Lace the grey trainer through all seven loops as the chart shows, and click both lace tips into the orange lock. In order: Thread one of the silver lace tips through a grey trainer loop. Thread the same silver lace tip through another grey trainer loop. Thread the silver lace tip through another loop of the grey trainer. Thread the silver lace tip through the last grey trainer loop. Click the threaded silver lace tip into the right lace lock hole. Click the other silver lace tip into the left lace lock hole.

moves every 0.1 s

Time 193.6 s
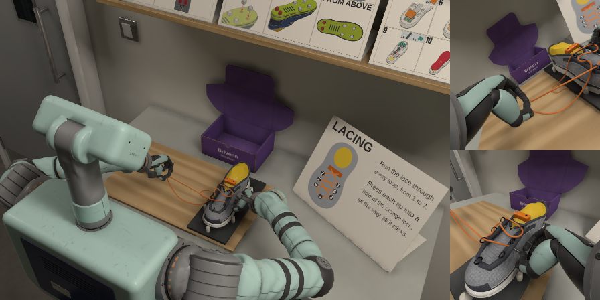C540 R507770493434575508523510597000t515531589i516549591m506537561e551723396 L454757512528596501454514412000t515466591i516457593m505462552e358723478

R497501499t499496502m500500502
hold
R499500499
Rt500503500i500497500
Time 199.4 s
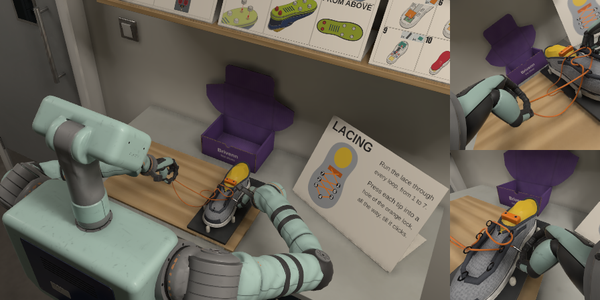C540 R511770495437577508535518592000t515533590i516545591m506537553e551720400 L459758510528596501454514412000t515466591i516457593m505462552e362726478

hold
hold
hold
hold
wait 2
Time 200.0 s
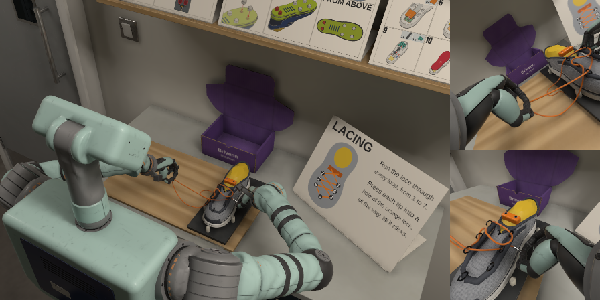C540 R511770495437577508535518592000t515533590i516545591m506537553e551720400 L459758510528596501454514412000t515466591i516457593m505462552e362726478

hold
hold
hold
hold
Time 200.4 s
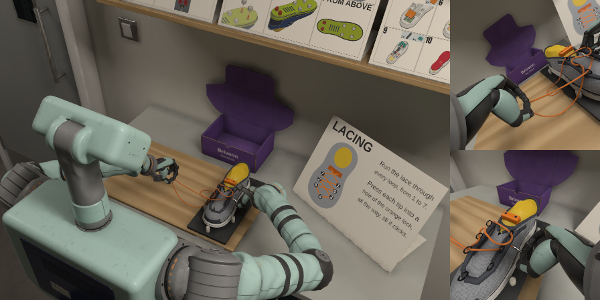C540 R511770495437577508535518592000t515533590i516545591m506537553e551720400 L459758510528596501454514412000t515466591i516457593m505462552e362726478

hold
hold
hold
hold
hold
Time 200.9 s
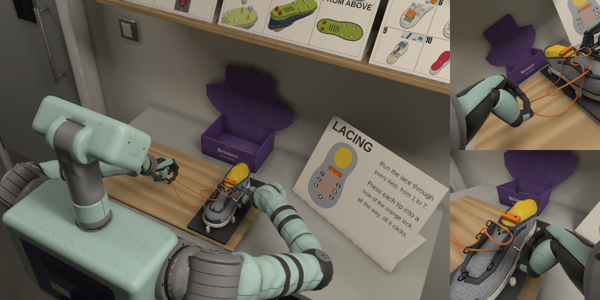C540 R511770495437577508535518592000t515533590i516545591m506537553e551720400 L459758510528596501454514412000t515466591i516457593m505462552e362726478

hold
hold
hold
hold
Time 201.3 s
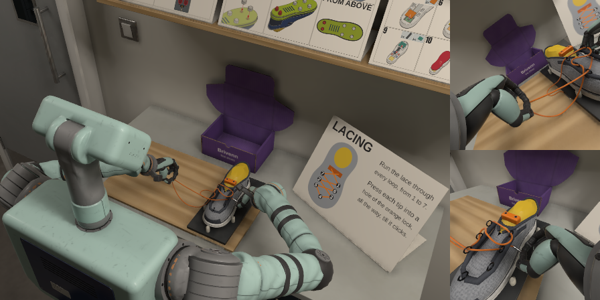C540 R511770495437577508535518592000t515533590i516545591m506537553e551720400 L459758510528596501454514412000t515466591i516457593m505462552e362726478

hold
hold
hold
hold
hold
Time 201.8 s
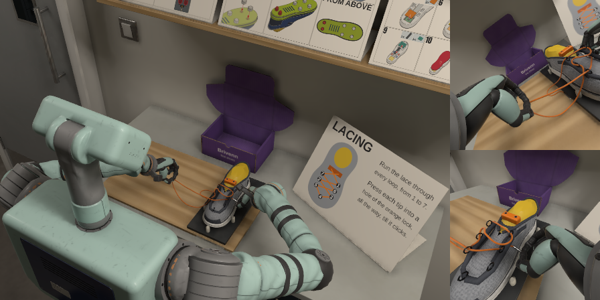C540 R511770495437577508535518592000t515533590i516545591m506537553e551720400 L459758510528596501454514412000t515466591i516457593m505462552e362726478

hold
hold
hold
hold
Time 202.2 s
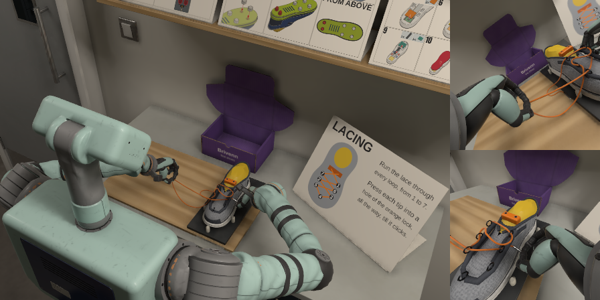C540 R511770495437577508535518592000t515533590i516545591m506537553e551720400 L459758510528596501454514412000t515466591i516457593m505462552e362726478

hold
hold
hold
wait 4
R499498500
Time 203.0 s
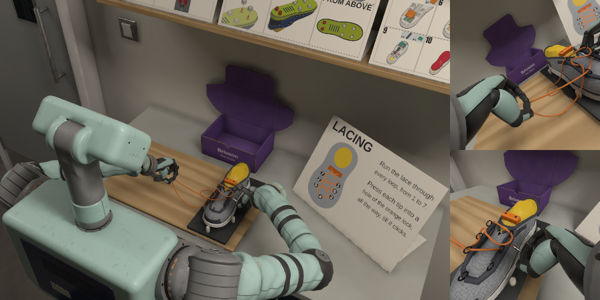C540 R511770495437577508535518592000t515533590i516545591m506537553e551720400 L459758510528596501454514412000t515466591i516457593m505462552e362726478

R497497500 L499498500
R496496500 L498498500
R496496500 L497498500
R497496500 L497498500
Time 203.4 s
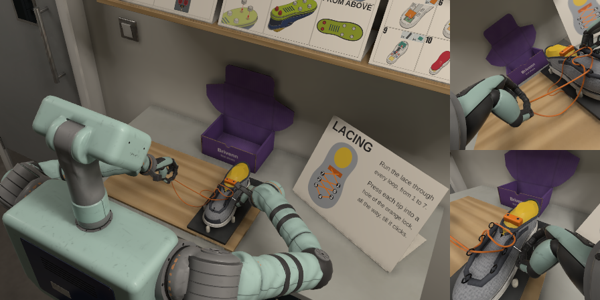C540 R510769496437577508535518592000t515533590i516545591m506537553e551720400 L458758510528596501454514412000t515466591i516457593m505462552e361726478

R496495501 L497498501
R495495501 L497498501
R495496501 L497498500
R495496501 L497498500
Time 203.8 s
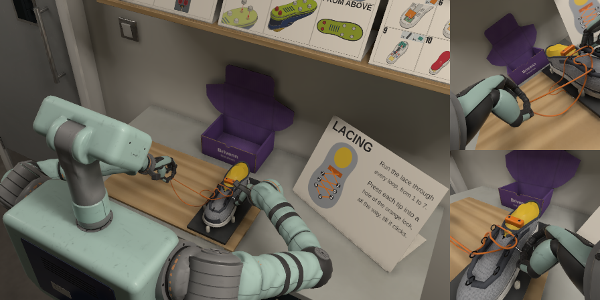C540 R509768497437577508535519592000t514533590i516545591m506537553e550720401 L457758511527596501454514412000t515466591i516457593m505462552e360725478

R495496501 L497498500
R495496500
R495497500
L498499500
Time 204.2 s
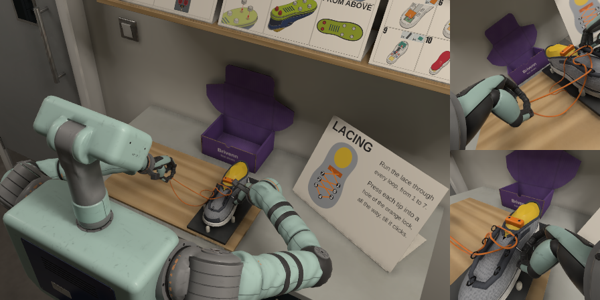C540 R508767497437577508535519592000t514533590i516545591m506537553e550720401 L457757511527596501454514412000t515466591i516457593m505462552e360725478

hold
hold
hold
Rt503507497i501494497m500501499
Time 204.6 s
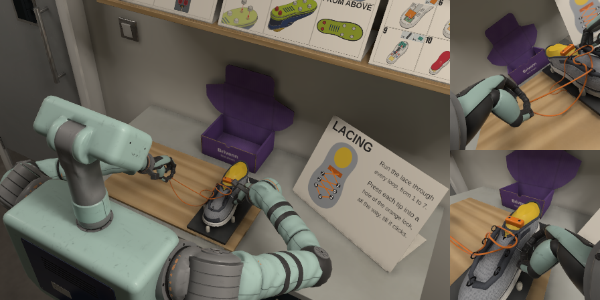C540 R508767497437577508535518592000t514533590i516545591m506537553e550720402 L456757511527596501454514412000t515466591i516457593m505462552e360724478

L499498499
hold
hold
hold
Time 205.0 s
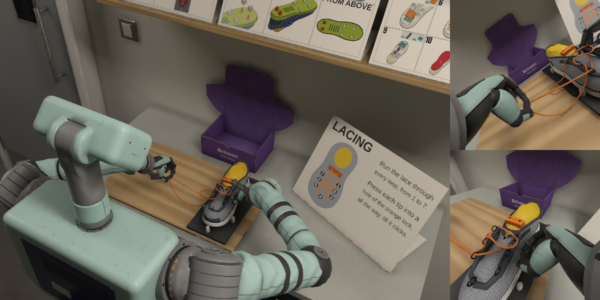C540 R507768497437577508535519592000t514534590i516546592m506538552e550720402 L456757511527596501454514412000t515466591i516457593m505462552e360724478

hold
L498499499
hold
hold
hold
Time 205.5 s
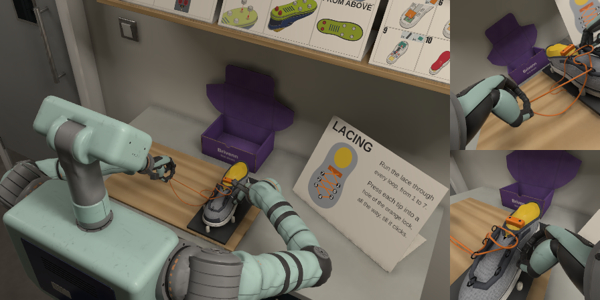C540 R507768497437577508535519592000t514534590i516546592m506538552e550720402 L456757511527596501454514412000t515466591i516457593m505462552e359724478

hold
hold
hold
hold
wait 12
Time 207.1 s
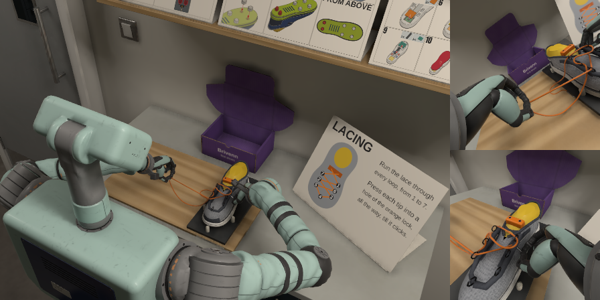C540 R507768497437577508535519592000t514534590i516546592m506538552e550720402 L456757511527596501454514412000t515466591i516457593m505462552e359724478

hold
hold
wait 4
L497498500
L496498501
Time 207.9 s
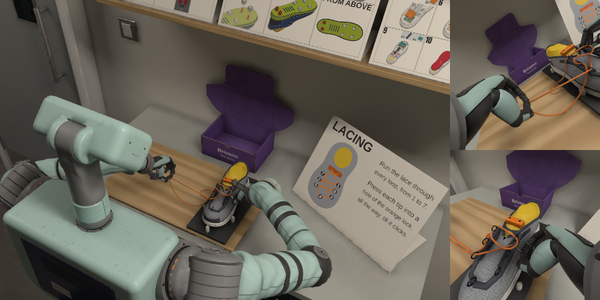C540 R507768497437577508535519592000t514534590i516546592m506538552e550720402 L456757511527596501454514412000t515466591i516457593m505462552e359724478

L497498501
Rt502505497i501495497 L497498501t501491494i502510493
Rt500502499i500498499 L497498500t501489494i502511492
Rt500499500i500501500 Lt502488492i503512490
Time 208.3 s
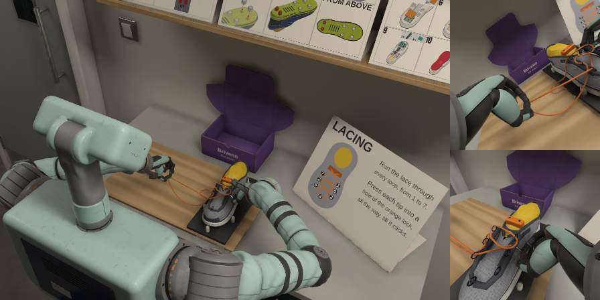C540 R507767497437577508535518592000t515533590i516546592m506538552e550720402 L455757512527596501454514412000t515466591i516457593m505462552e359724478

Ri500502500 Lt502486491i503514489
Rt500498500i500502500 Lt502485490i503515488
Rt500497500i500503500
Rt500496500i500503500
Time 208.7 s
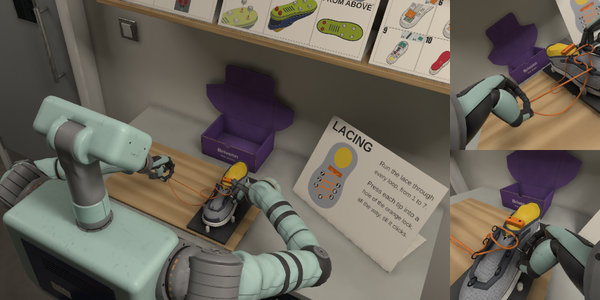C540 R507767497437577508535518592000t515532590i516548592m506538552e550720402 L455757511527596501454514412000t515466591i516457593m505462552e359724478

Ri499503500m500499503
Rm500499505
Rt500499500
R500498499m500500505
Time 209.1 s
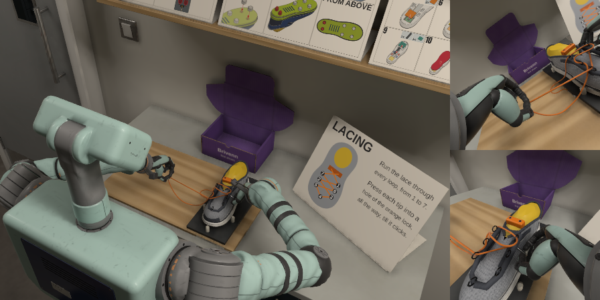C540 R507767497437577508535518592002t515529590i515551592m506537557e550720402 L455757511527596501454514412000t515466591i516457593m505462552e359724478

R502496499m499500505
R504494498
R506492497m500500502 L497497501
R508490497m500500502 L496497502
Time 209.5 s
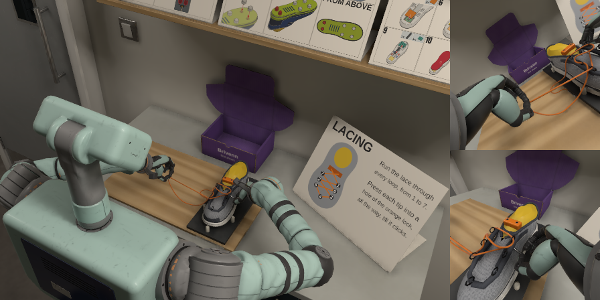C540 R509766497437577508535518592003t514528590i515551592m505537561e551719401 L455757512527596501454514412000t515466591i516457593m505462552e358724478

R507491497 L495497502
R505493498m500500501 L495498502e496493502
L495498501e497494502
R499497499 Le499498501
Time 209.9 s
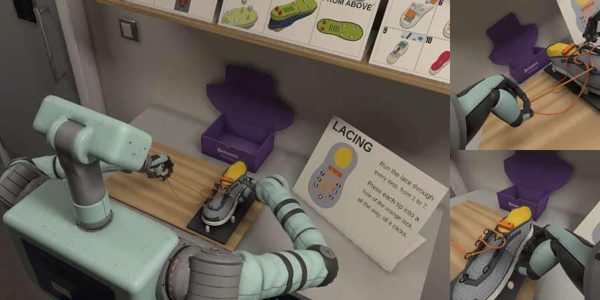C540 R512763496437577508535518592003t514528590i515551592m505536562e553717400 L454757512527596501454514412000t515466591i516457593m505462552e357722478

hold
hold
hold
hold
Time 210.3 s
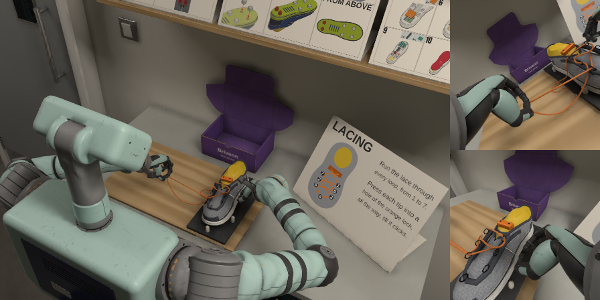C540 R512763496437577508535518592003t514528590i515551592m505536562e553717400 L454757512527596501454514412000t515466591i516457593m505462552e357722479

hold
hold
hold
hold
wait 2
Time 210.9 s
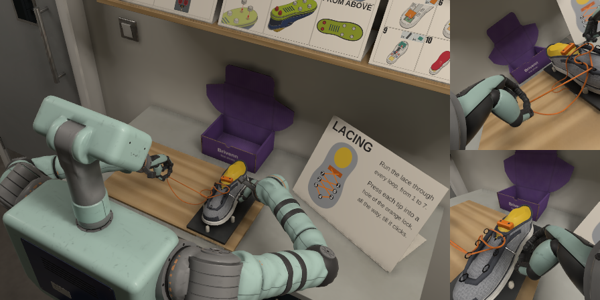C540 R512763496437577508535518592003t514528590i515551592m505536562e553717400 L454757512527596501454514412000t515466591i516457593m505462552e357722479

hold
hold
hold
hold
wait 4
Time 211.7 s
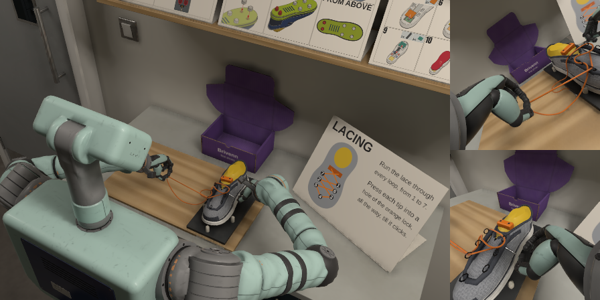C540 R512763496437577508535518592003t514528590i515551592m505536562e553717400 L454757512527596501454514412000t515466591i516457593m505462552e357722479

hold
hold
L500498500
L501499499
L502499498
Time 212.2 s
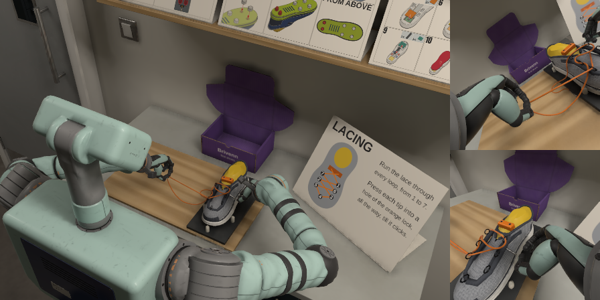C540 R512763496437577508535518592003t514528590i515551592m505536562e553717400 L454757512527596501454514412000t515466591i516457592m505462552e358722479

L502499498
L502499498
L502499498
L502499498
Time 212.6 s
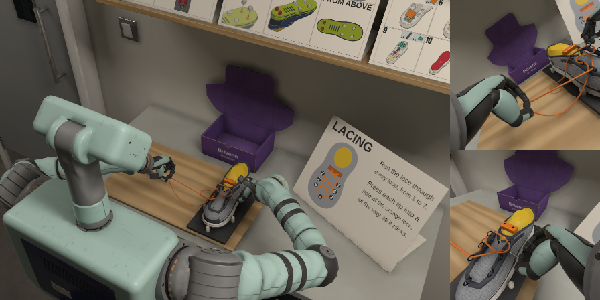C540 R512763496437577508535518592003t514528590i515551592m505536562e553717400 L456757511527596501454514412000t515466591i516457592m505462552e359723479

Lt502486491i503514489
Lt501490494i502510493
R500499499 Lt501492495i502508494
hold
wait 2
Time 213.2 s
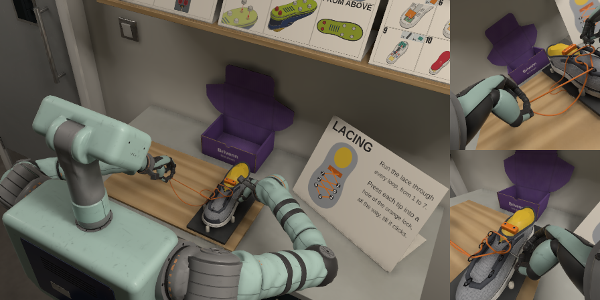C540 R512763496437577508535518592003t514528590i515551592m505536562e553717400 L456757511527596501454514412000t515466591i516457593m505462552e360724479

R501500499503499502500
R502503498505499504500
R503504498506499505500
R504505498507498506500
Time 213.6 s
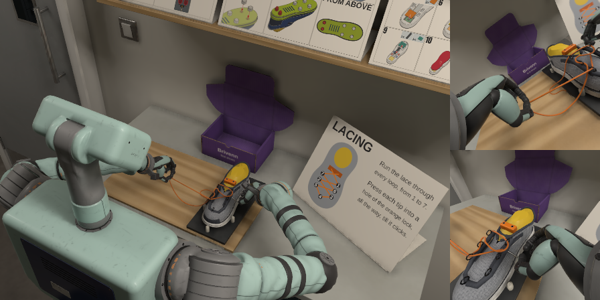C540 R513765496432573513532514594003t514528590i515551592m505536562e553719397 L456757511527596501454514412000t515466591i516457593m505462552e360724479

R503504498507498505500
R502503498506499504500
R501501499
hold
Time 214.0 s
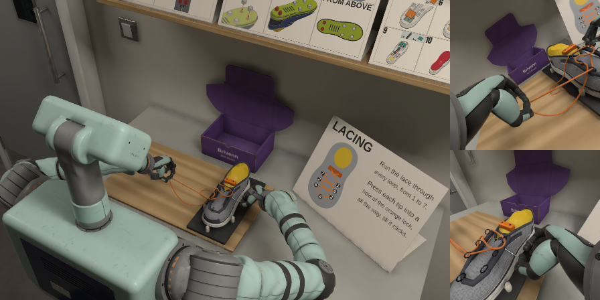C540 R514766496429568516530509595003t514528590i515551592m505536562e552723395 L456757511527596501454514412000t515466591i516457593m505462552e360724479

R500498499
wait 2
R498499499505500500500
R496501500510500499500
R495502500513500499500
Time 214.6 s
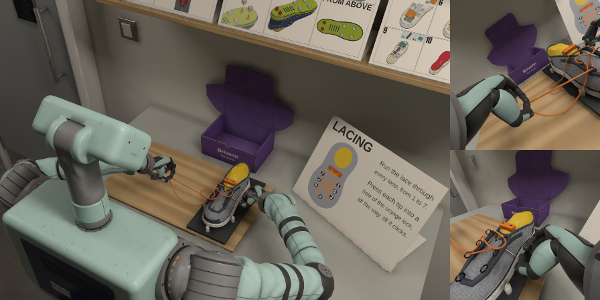C540 R513767496429567521530502595003t514528590i515551592m505536562e551725393 L456758511528596501454514412000t515466591i516457593m505462552e360724479

R495502499514500498500
R496501500512501498500
R497501500509501499500
R498500499505500500500
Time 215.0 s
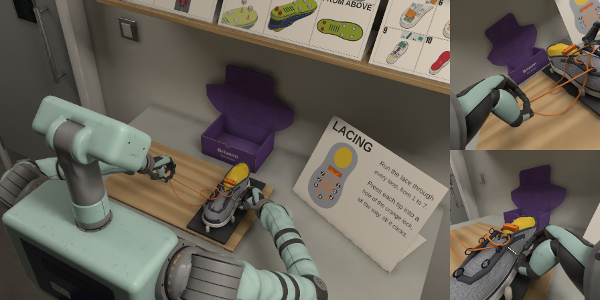C540 R512768497431565532530486594003t514528590i515551592m505536562e547731389 L456757511527596501454514412000t515466591i516457593m505462552e360724479

R499499499502500500500
R499499499
hold
hold
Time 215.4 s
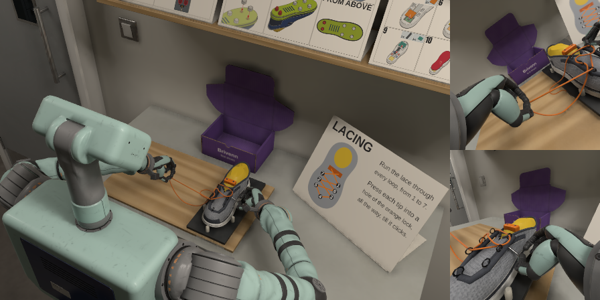C540 R511768497431563534530483594003t514528590i515551592m505536562e547732389 L456757511527596501454514412000t515466591i516457593m505462552e360724479

R497497499494500499500e506490506
R495495499488501499500
R495495499488502499500
R496496499489502498500
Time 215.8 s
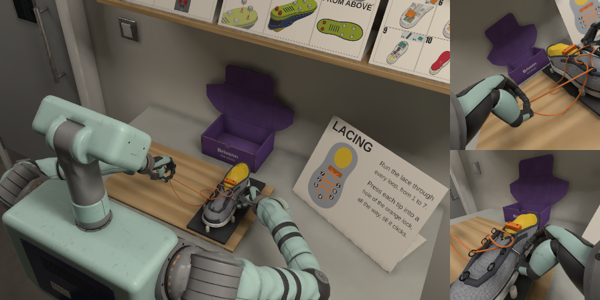C540 R510767497432569525532497595003t514528590i515551592m505536562e549728392 L456758511527596501454514412000t515466591i516457593m505462552e360724479

R495498499
R495501500
R495502500
R496502500
